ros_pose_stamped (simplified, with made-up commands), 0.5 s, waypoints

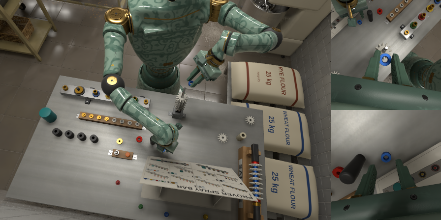R 632 -160 61, 0 -1 -100, 72 69 -1, 38. L 459 -7 322, 8 -50 -86, -99 -14 -1, 21. Base. Camera 850 -275 1029, -38 17 -91, 27 96 6
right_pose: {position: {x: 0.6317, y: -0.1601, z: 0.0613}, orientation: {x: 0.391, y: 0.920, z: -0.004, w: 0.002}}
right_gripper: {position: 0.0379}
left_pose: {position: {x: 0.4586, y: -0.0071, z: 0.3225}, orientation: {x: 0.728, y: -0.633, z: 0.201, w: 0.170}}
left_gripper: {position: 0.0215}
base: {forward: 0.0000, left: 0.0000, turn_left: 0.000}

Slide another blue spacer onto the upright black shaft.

right_pose: {position: {x: 0.6317, y: -0.1605, z: 0.0611}, orientation: {x: 0.392, y: 0.920, z: -0.004, w: 0.001}}
left_pose: {position: {x: 0.4620, y: -0.0320, z: 0.2988}, orientation: {x: 0.728, y: -0.632, z: 0.202, w: 0.171}}
left_gripper: {position: 0.0002}
